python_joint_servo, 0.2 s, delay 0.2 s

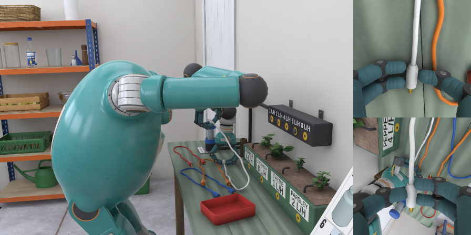R joints 104 43 -63 138 -111 88 97, 350 30 205, 35 33 -88, -86 -27 -44, 7, tips 0 -14 129, 12 10 131, -12 11 131. L joints 83 54 -75 110 -102 81 -114, 420 135 0, -8 0 -100, -99 14 7, 15, tips 0 16 129, 12 -16 130, -12 -16 129. Torso joints 425. Base. Camera 86 -1211 497, 10 97 -20, 99 -11 -3
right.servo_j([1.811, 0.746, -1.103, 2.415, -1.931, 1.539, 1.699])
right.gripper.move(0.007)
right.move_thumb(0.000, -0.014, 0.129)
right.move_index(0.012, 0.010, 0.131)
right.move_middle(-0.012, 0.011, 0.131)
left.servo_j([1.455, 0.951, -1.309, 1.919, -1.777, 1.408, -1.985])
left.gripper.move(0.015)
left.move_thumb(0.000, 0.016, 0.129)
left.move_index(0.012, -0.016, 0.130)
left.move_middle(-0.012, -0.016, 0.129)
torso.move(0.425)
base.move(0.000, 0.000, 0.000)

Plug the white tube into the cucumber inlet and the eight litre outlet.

right.servo_j([1.811, 0.746, -1.103, 2.413, -1.930, 1.538, 1.697])
right.gripper.move(0.000)
right.move_thumb(0.000, -0.003, 0.124)
right.move_index(0.012, 0.001, 0.126)
right.move_middle(-0.012, 0.002, 0.126)
left.servo_j([1.436, 0.942, -1.320, 1.908, -1.792, 1.396, -1.989])
left.gripper.move(0.017)
left.move_middle(-0.012, -0.017, 0.130)
